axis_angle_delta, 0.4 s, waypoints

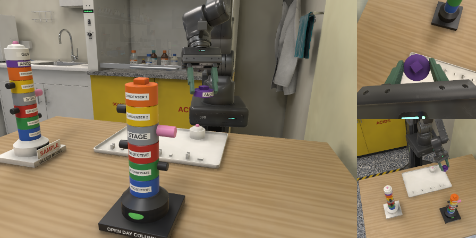R 555 -74 206, 55 12 -82, 21 -98 0, 54. Base. Camera 1275 -80 331, -95 -8 -28, -9 100 1

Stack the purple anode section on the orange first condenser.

position: 12.3 -4.7 6.2; rotation: -0.01 -0.01 -1.00 24.9; gripper: 4.4
base: 0.0 0.0 0.0
